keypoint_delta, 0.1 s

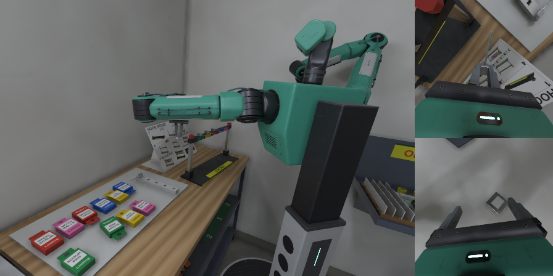R 612 56 1164, 69 57 44, -67 74 9, 110. L -145 364 1131, 0 100 0, -100 0 -3, 17. Base. Camera 608, 3 31 95, 100 -9 0

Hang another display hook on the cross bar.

R500500500500500499500500500 L532470533517500498483499503 B500500500
